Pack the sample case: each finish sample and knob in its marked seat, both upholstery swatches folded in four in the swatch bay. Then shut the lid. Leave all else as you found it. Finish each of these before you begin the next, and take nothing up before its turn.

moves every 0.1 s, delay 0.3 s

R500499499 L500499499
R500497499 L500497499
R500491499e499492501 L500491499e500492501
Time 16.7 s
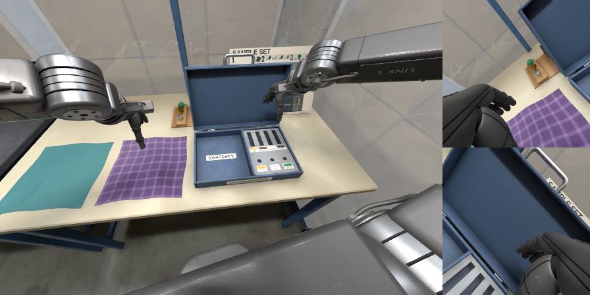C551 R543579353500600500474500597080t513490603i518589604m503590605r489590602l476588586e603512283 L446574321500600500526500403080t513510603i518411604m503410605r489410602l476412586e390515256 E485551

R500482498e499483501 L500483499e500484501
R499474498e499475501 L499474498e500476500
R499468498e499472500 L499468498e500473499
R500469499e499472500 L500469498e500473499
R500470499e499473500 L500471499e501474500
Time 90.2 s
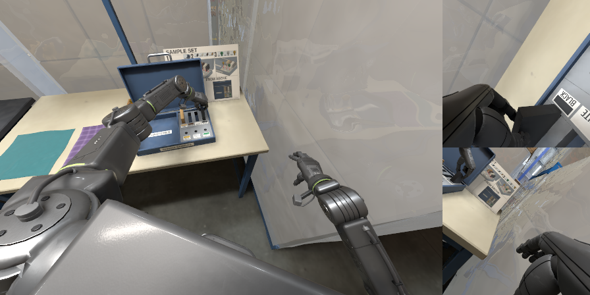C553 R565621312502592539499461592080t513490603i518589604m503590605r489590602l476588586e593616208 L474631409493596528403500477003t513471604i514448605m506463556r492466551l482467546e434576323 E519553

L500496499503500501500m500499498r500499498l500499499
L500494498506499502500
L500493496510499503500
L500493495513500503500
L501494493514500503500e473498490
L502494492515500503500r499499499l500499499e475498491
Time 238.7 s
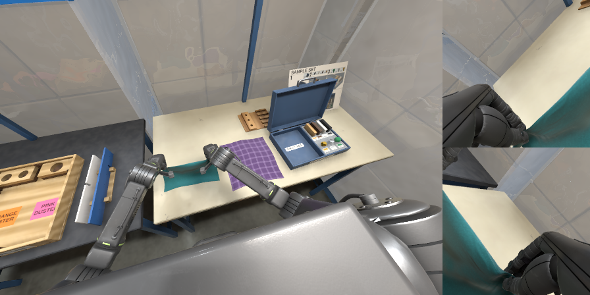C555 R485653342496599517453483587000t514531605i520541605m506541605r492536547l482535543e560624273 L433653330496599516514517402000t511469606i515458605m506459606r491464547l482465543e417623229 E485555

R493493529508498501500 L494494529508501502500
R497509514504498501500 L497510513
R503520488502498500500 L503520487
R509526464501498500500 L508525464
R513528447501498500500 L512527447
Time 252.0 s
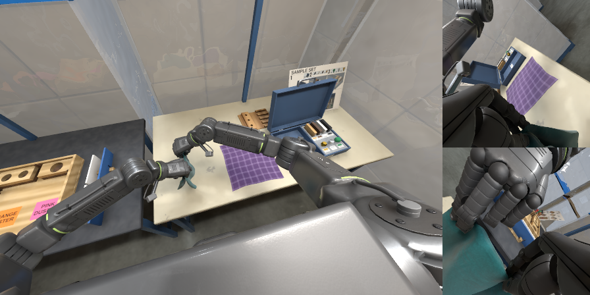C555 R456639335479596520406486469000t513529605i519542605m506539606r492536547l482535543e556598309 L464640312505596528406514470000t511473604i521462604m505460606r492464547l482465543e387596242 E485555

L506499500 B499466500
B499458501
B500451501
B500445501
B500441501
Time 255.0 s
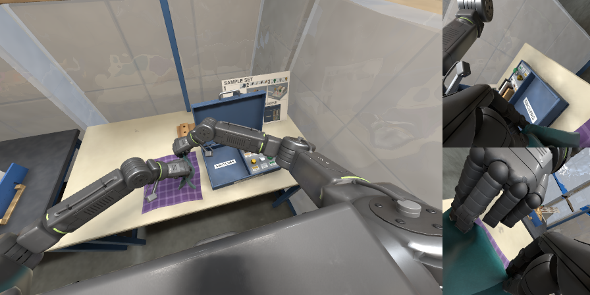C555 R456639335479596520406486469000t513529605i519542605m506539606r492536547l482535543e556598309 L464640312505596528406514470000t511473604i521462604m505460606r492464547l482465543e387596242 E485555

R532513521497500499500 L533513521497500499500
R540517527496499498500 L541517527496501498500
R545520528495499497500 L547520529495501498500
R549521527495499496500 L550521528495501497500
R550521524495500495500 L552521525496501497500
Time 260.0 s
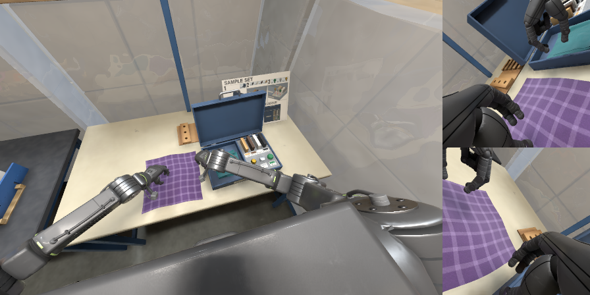C555 R476658331498600509434492575027t513519605i520559606m505559605r492533555l482533550e566617286 L432658316503599510475511404027t513481604i520440606m505441605r492466555l482468550e385597230 E485555

R484501485500513501500 L465501492499488501500
R490501490500509500500 L477500494499492501500
hold
hold
L500500499
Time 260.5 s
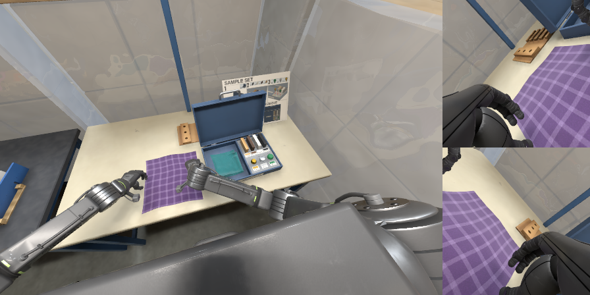C555 R466659323498600509457492590027t513519605i520559606m505559605r492533555l482533550e551624276 L411660311499600509498509400027t513481604i520440606m505441605r492466555l482468550e381591221 E485555

hold
hold
L501499499
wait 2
R502499500 L503499500
L504498501
R502499500
L502499500
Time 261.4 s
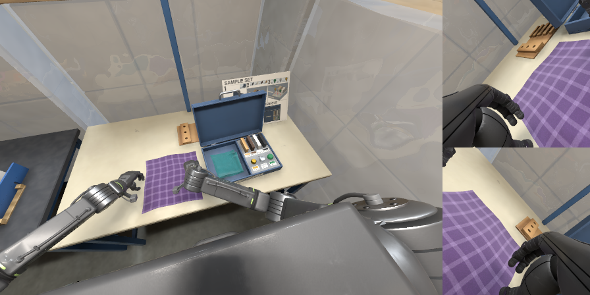C555 R465659322499600509459492591027t513519605i520559606m505559605r492533555l482533550e548624275 L409660310499600508500508400027t513481604i520440606m505441605r492466555l482468550e380590220 E485555

hold
hold
R500508506499498500500 L500507506499497500500
R498516513497496500500 L499516514498493499500
R497524520496494499500 L498523521496491499500
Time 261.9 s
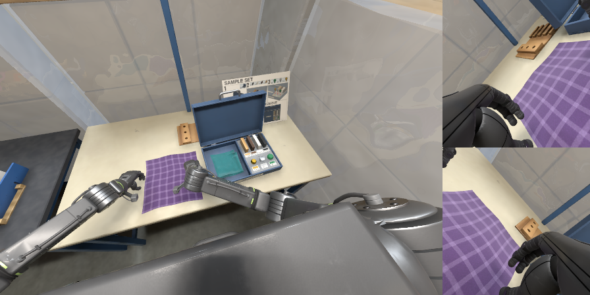C555 R465659322499600509459492591027t513519605i520559606m505559605r492533555l482533550e548624275 L409660311499600508500508400027t513481604i520440606m505441605r492466555l482468550e380590220 E485555

R496527523496493499500 L498526524496489499500
R496528524496493499500e492491519 L498527524496489499500
R497528521496493499500 L499527521496489499500
R498525516497495500500 L499525516497492499500
R500522510498496500500 L500522510498495500500
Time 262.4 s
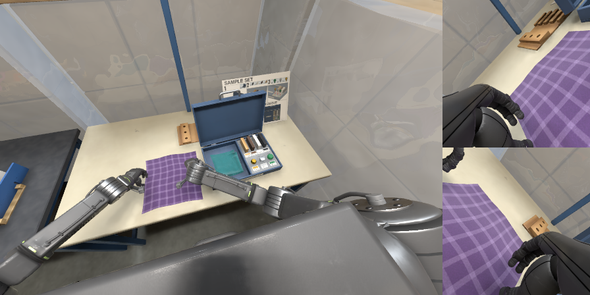C555 R464668329500600504453496588027t513519605i520559606m505559605r492533555l482533550e546623278 L408668318500600504511504401027t513481604i520440606m505441605r492466555l482468550e385597226 E485555

R500519504 L500519504
R501515501 L501515501
R501510499 L501509499
hold
hold
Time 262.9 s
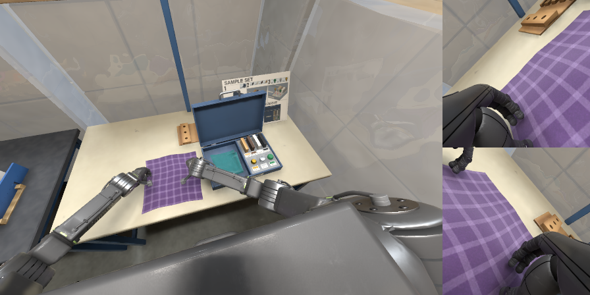C555 R463678334501600500447500585027t513519605i520559606m505559605r492533555l482533550e543620283 L407678323501600500520500402027t513481604i520440606m505441605r492466555l482468550e392605233 E485555

L501502499i500500499
hold
Ri500501500
Rt500506500i500494500m500495500 Lt500495500i500504500m500504500
Li500503500
Ri500494500m500495500 Li500503500m500504500
Rt500506500i500493500m500495500 Lt500495500i500504500m500504500
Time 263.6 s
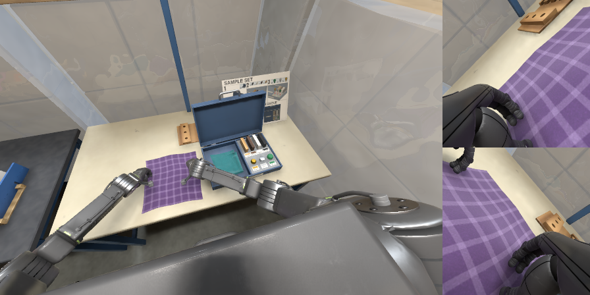C555 R462680335500600500447500585027t513520605i520559606m505559605r492533555l482533550e542620283 L407680324500600500520500402027t513481604i520441605m505441605r492466555l482468550e393606234 E485555

Rt500506500i500494500m500495500 Lm500504500
Rt500506500i500493500m500495500 Lt500496500i500503500m500504500
Rt500506500i499493500m500495500 Lt500495500i500504500m500504500
Rt500506499i499492499m500495500 Lm500504500
Rt500507500i499491498m500495500 Lt500495500i500504500m500504500
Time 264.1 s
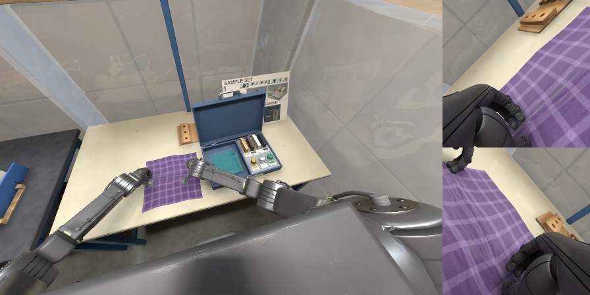C555 R462679335500600500447500585011t512527605i520550606m505551605r492533555l482533550e542620284 L407680324500600500520500402016t512476605i520446605m505447605r492466555l482468550e393606235 E485555

Rt500506500m500495500 Lt500495500i500504500m500504500
Rt500504499m500494499 Lt500495500i500504500m500504500
Rt500501499m500493499 Lt500495500i500504500m500504500
Rt500509498m500496498 Lt500494500i500504500m500504500
Rt501517494i498494497m500494496r500501498l500500499 Lt500496500i500505500m500505500
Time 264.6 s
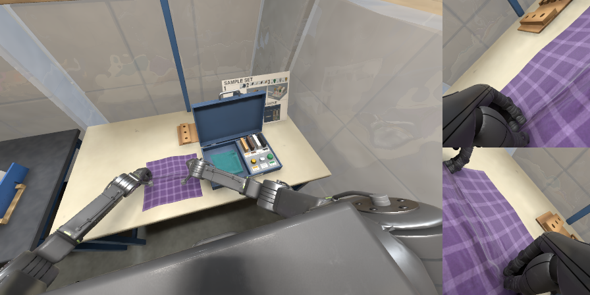C555 R462679335500600500447500585000t513533606i521543606m505546606r492533555l482533550e542620284 L408680324500600500520500402005t512470605i520451605m505453605r492466555l482468550e393606235 E485555

Rt502524491i497491496m499492494r500500497l500500498 Lt500499499i500506499m500505500
Rt502524490m499490494 Li500507498m500506499
Ri496491496r500500498l501500498 Lt500493498i499504499m500502499
Rr500500498l501501498 Lt501485496i498504498m499504497r500500499
Rr500500498 Lt502478493i497507497m499506496r500500497l500500498
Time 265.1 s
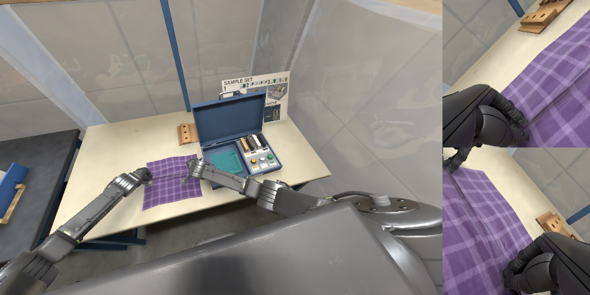C555 R462679335500600500447500585000t512533606i521541605m505545606r492534554l482533549e542620284 L407679324500600500520500402000t513469606i521455606m505457606r492466555l482468550e393606235 E485555

Rr500500498l500500498 Lt502475491i497510496m499509495
R502497500r500500498l500500498 L500498499l501500498
R502488500r500500498 L500489499r500500498l501499498
R501479500r500501498l500500498 L500480499t502476490r500500498
R502472499 L501471499m497511494r500500498l500500498
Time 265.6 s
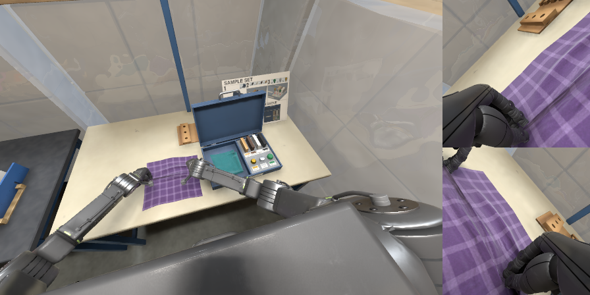C555 R462679335500600500447500585000t512534605i520540605m506545606r492534551l483534546e542620284 L408679324500600500520500402000t513468606i521456606m506457606r492466553l482468548e393606235 E485555

R501474498l500501499 L501474498r500500498l500500498
Rr499501499 L501483499t502475491r500500498
R501493500 Lr500500498l500499498
Rl500501499 L501498500
Rr500501499 Lr499499498
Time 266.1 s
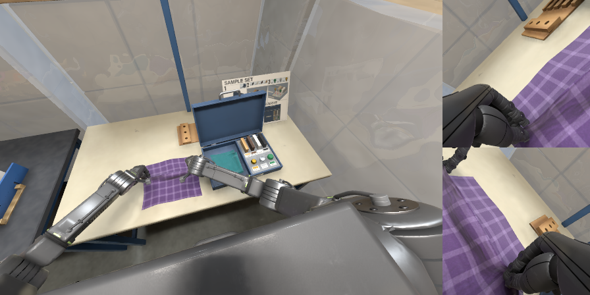C555 R463672334500600500447500585000t512535605i519537604m506545606r492534548l482534543e544620284 L408672323500600500520500402000t513468606i522457606m508457606r492466550l483467545e390603232 E485555

Li495511495l500499499
hold
Lr500499499
hold
R501499499 L501498499
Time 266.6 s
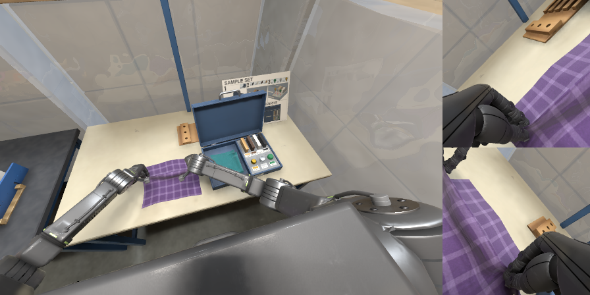C555 R463670334500600500447500585000t512535605i519537604m506545606r491536547l482535543e544620284 L408670323500600500520500402000t513467606i521456606m508456607r491465548l482466543e390602232 E485555

R501484500504500501500 L501484501504500501500r500499500
R501465502509500502500 L500467502509500502500e490489491
R500448504514500503500 L500450504514500503500e486485487
R499440506517499504500e510496509 L499441506517500504500
R498439513519498504500 L498439513519500504500
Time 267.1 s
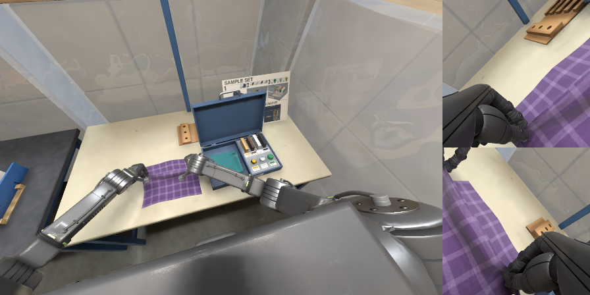C555 R463667334500600503447498585000t512535605i519537604m506545606r491536547l482536542e545620284 L408668323500600502520502402000t512467606i519455606m507456607r492464547l482465543e389602232 E485555

R497441522520497503500 L496441521520500504500i498512495
R494455531517497503500 L495454531517500503500
R493472537513497502500 L493472537513500503500
R495493529508497501500 L495493529508500502500
R498510514504497500500 L498510514
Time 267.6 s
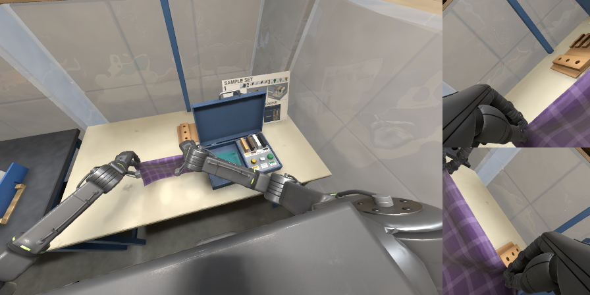C555 R461642341495596528446474580000t512535605i519537604m506545606r491536547l482536542e548618288 L406643330494596528520528406000t512467606i519456606m507457607r492464547l482465543e384596227 E485555

R504521488502497500500 L504520488
R509526464501497499500e515512480 L509525464
R513527447e520516472 L512527447
R514529439500498499500e521516468 L514529440
R514532439500498499500 L514532439
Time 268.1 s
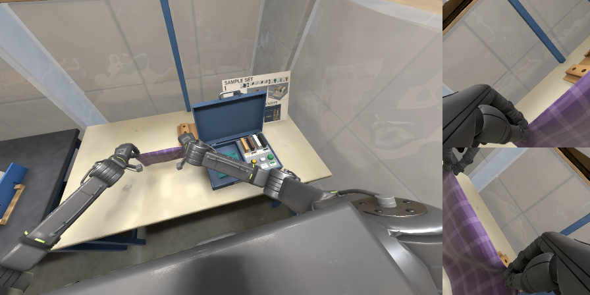C555 R460643347493593536442466574000t512535605i519537604m506545606r491536547l482536542e548616290 L405643336493593536519537409000t512467606i519456606m507457606r492464547l482465543e387599229 E485555

R514535441498497499500 L514535441498500500500e507500457
R513538443496497498500 L513538443496500499500e508500462
R513541445494497498500 L513541445494500498500e508500468
R511541450492497497500 L512542450492500498500
R510540457492497497500 L510540457491500499500
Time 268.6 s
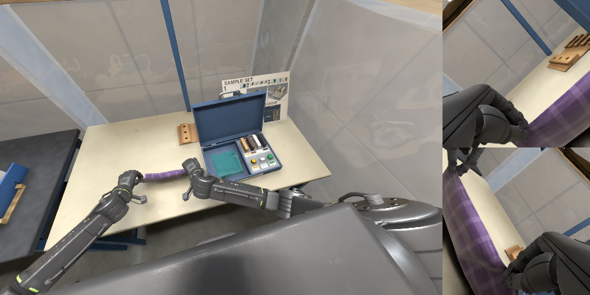C555 R465657323493593536439467572000t512535605i519537604m506545606r491536547l482536542e556623277 L410657312493593536519537409000t512467606i519456606m507457606r492464547l482465543e389601211 E485555

R508532468493497498500 L508532468492500499500
R506523479495498498500 L506522479
R504512489497498499500 L503512488497500499500
L502505495
R502502498 L501501498499500500500
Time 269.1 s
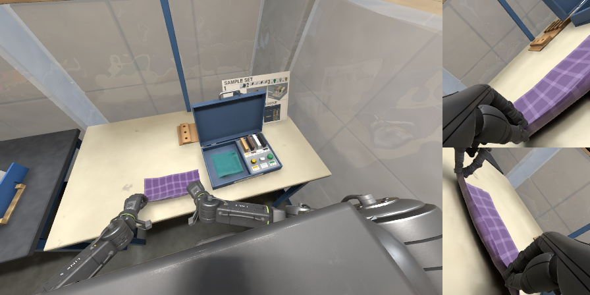C555 R469673304495596526435477572000t512535605i519537604m506545606r491536547l482536542e561626266 L414674293495596526520526406000t512467606i520456606m507457607r492464547l482465543e392602200 E485555

hold
R501500499
hold
Rt503519492i498496498m499491495l500500501 Lt502477491i498511496m497510494
R501499500t502506497i501505501m499501498r500499503l500500502 Lt501491496i500500499m498500497r500501502l500500502
R501498500t501486500i502520503m500515500l501498503 L501498500t500511499i500487500m498485499r500501503l500501503
Rt501476500i501524502m499520500r500498507l501498504 Lt500521499i500481500m499479499r500501505l501502506
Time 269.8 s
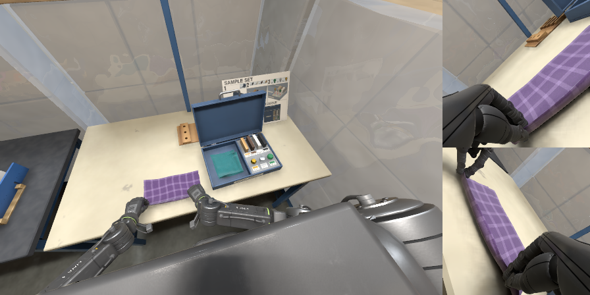C555 R469676302495597524434479572000t512535605i519537604m506545606r491536547l482536542e561626265 L414676291495597524520524405000t512467606i520456606m507457607r492464547l482465543e393602199 E485555

R501498499t501476500i500522500m500519500r500499504 Lt500523499i499482499m499479500r500501504l500501503
R501498499i499513499m500510500 L501498499t500514499i500487499m499489500
R501495499t500495499r500500502l500500501 L501493499t500505499i500494499r500500502l500500501
R501489499m499500500l500500501 L501482499r500500502
R501480500m500499500l500500501 L502471499500502500500
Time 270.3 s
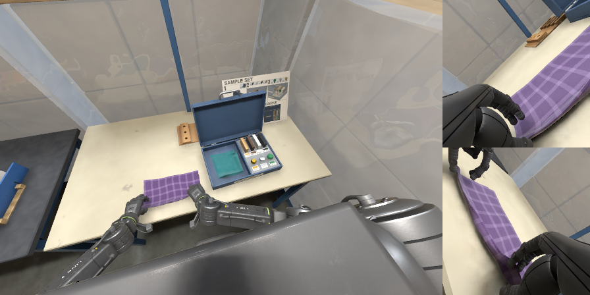C555 R469675302495597524434479572032t513517605i521560606m505564606r492534553l482533547e561626265 L414676291495597524520524405032t513483605i520439606m506437605r492465552l482467548e393602199 E485555

R500469501500499500500r500500501l500500501e503496511 L503464499499507501500l500500501
R498465504499496499500l500500501 L505467500498513501500r500500501l500500501
R494472510498491499500l500500501 L507478501497518502500
R491483514497486498500 L508489501497522502500r500501501
R490492517497484497500 L508496500497523502500
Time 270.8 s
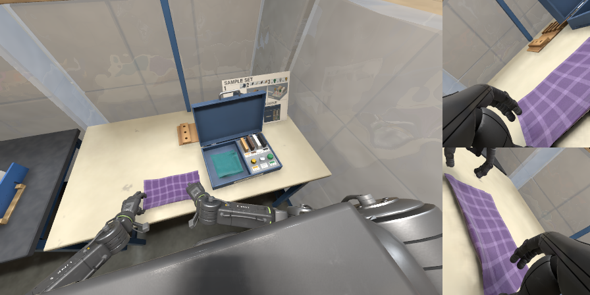C555 R469669302495597524434479572042t513512604i520566605m505566605r492534555l482533548e562626266 L414668291496597524517524404042t513488604i520433605m505433605r492466554l482467549e388596199 E485555

R489497518497483497500 L507498500497524502500
R489499518497483498500 L507499500497524502500
R489499518497483498500 L508498500496524502500
R490499518497483498500 L509499500496524502500
R490498518497483497500 L508498500496523502500
